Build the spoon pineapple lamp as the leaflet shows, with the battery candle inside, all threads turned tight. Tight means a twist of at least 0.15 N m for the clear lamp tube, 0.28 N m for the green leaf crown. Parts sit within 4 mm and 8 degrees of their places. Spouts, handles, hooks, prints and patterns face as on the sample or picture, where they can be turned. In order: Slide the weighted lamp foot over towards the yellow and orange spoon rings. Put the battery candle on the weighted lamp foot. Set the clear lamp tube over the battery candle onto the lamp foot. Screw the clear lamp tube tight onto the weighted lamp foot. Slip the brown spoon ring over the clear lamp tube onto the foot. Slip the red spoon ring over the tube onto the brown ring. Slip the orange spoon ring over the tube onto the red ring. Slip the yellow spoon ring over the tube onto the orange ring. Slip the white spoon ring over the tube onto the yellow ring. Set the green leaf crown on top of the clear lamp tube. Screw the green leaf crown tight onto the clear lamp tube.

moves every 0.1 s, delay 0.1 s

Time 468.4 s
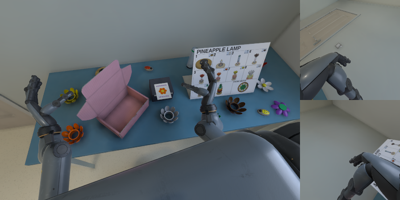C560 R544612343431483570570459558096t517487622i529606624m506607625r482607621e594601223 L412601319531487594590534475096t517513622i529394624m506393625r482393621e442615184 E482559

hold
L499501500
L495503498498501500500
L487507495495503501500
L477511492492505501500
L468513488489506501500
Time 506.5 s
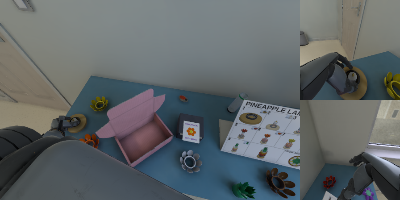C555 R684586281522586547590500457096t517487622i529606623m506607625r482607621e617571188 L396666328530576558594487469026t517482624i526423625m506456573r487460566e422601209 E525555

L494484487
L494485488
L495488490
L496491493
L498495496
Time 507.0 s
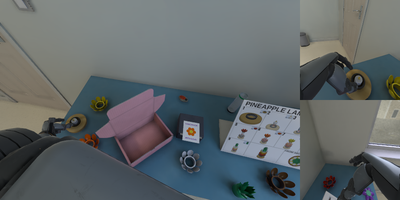C555 R684586281522586547590500457096t517487622i529606623m506607625r482607621e617571188 L393659322530576558594487469025t517482624i526425625m506457574r487460566e421594204 E525555

hold
hold
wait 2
R493502509498499501500t500504501i500496501m500496500r500496500 L502496509500499500500
R485504520497498501500t500509502i499491501m500490500r501490500 L504492519501498501500
R477506532495496502500t500510501i499489501m500488500r501488500 L506488530501498501500e493516518
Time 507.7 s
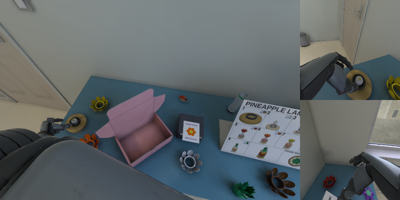C555 R683587282521586546591500458096t517488622i529605624m506606625r482606621e617571190 L392658323529576559594487469025t517482624i526425625m506457574r487460566e420593204 E525555

R471508539493495503500t500512501i499488500m500488500r501489500 L507486537501497501500e490518524
R469509542493494503500t500504500i500498500m500499500r500495500 L507484540501497502500e490520529
R469511543493493503500t500518501i499491501m500496500r500495500 L506484539502498503500e493521530
R469514543493492503500t500503500i500497500m500496500 L502486533503499503500e495517526
R469514542493492502500t500508500i500495500m500496500r500497500 L498489525503500504500e497511520
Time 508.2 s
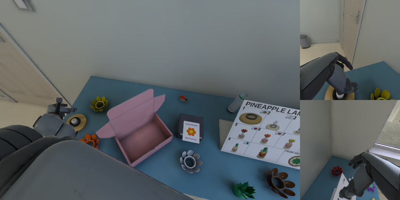C555 R667592304513592536595500468067t517507625i527589625m506593625r483591621e621572210 L396649343524575562596492473025t517482624i526425625m506457574r487460566e416605219 E525555

R469516541493493502500t501521497i499488499m500492499 L496491516503500505500e500507512
R468518540493493502500t500500499i500499500m500499500 L495494509503500505500e502505506
R468519539493493502500t500492499i500504499 L497497504503500503500
R468520538493493502500i501507500 L499499501
R467523536493493502500
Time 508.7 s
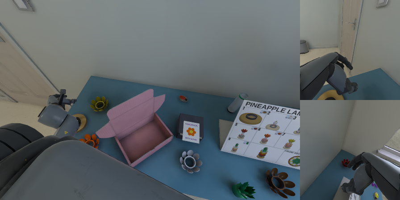C555 R651601323506597525598500479057t517512623i527585625m506588624r484589621e619576227 L394646350519573565596500473025t517482624i526425625m506457574r487460566e416607222 E525555

R465524535493494501500t500497500i500501500
R464525532493495501500
R464526531493496501500
R464528528493497501500e480504533
R465529526493497501500e478503531
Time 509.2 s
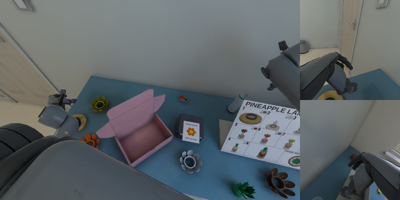C555 R633614341501599512599500489067t517505623i527588625m506589625r484589621e610580247 L394646350519573566596500473025t517482624i526425625m506457574r487460566e416607222 E525555

R469528521494497501500e478504527
R474525516495498500500
R483523510496499500500
R491519505497499500500
R497511502498499500500
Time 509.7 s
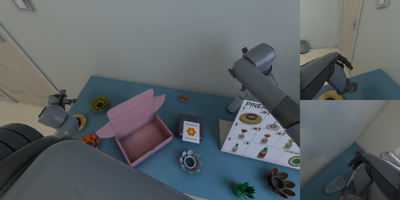C555 R617629351500600500600500493067t517505623i527588625m506589625r484589621e598583261 L394646350519573566596500473025t517482624i526425625m506457574r487460566e416607222 E525555

hold
hold
hold
hold
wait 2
R500511500
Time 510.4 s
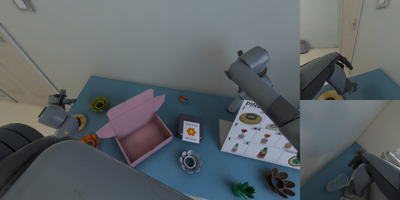C555 R617631351500600499600499494067t517505623i527588625m506589625r484589621e597583262 L394646350519573566596500473025t517482624i526425625m506457574r487460566e416607222 E525555

R499521500
R499524499
R500521500
R500517499
R500512500
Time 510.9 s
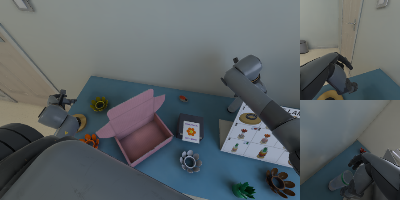C555 R616641351500600499600500494067t517505623i527588625m506589625r484589621e595586262 L394646350519573566596500473025t517482624i526425625m506457574r487460566e416607222 E525555

R501506499
R500502500
hold
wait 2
Rt500507500i499494500m500494500r500495500
Rt500513500i499488500m500489500r501489500
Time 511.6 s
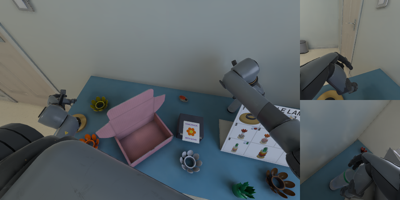C555 R616643351500600499600500494065t517506623i527587625m506588625r484588621e594587262 L394646350519573566596500473025t517482624i526425625m506457574r487460566e416607222 E525555

Rt500513500i499488500m500488500r501488500
Rt500511500i499488500m500488500r501488500
Rt500509500i499488500m500488500r501488500
Rt500509500i499489500m500488500r501488500
Rt500501500i500499500m500501500r500495500
